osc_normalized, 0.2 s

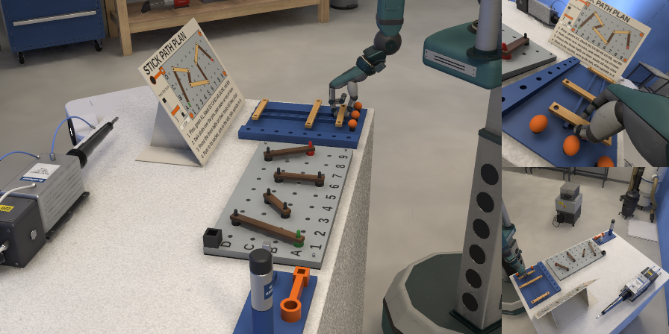R 239 388 932, -17 19 -97, 73 68 0, 5, tips 15 32 124, 16 60 126, 6 44 70. Base. Camera -1162 1550 1774, 75 -45 -49, -54 -84 -4

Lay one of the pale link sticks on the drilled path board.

[0.000, 0.001, 0.006, 0.000, 0.000, 0.000, 1.00, 0.000, 0.000, 0.000, 0.000, 0.000, 0.000, 0.000, 0.000, -0.008, 0.000, 0.000, 0.000]
